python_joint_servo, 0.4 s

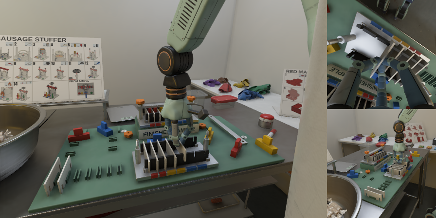R joints -10 11 128 -10 36 -65, 342 45 945, -2 -8 -100, 11 99 -8, 2, tips 0 -10 147, 6 5 146, -6 5 146. Torso joints 275. Base. Camera -62 267 1225, 86 -36 -35, -38 -92 2
arm.servo_j([-0.179, 0.192, 2.226, -0.169, 0.633, -1.143])
arm.gripper.move(0.002)
arm.move_thumb(0.000, -0.010, 0.147)
arm.move_index(0.006, 0.005, 0.146)
arm.move_middle(-0.006, 0.005, 0.146)
torso.move(0.275)
base.move(0.000, 0.000, 0.000)

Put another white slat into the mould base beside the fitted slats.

arm.servo_j([-0.178, 0.200, 2.228, -0.172, 0.623, -1.140])
arm.gripper.move(0.000)
arm.move_thumb(0.000, -0.001, 0.143)
arm.move_index(-0.002, -0.003, 0.140)
arm.move_middle(0.002, -0.003, 0.140)
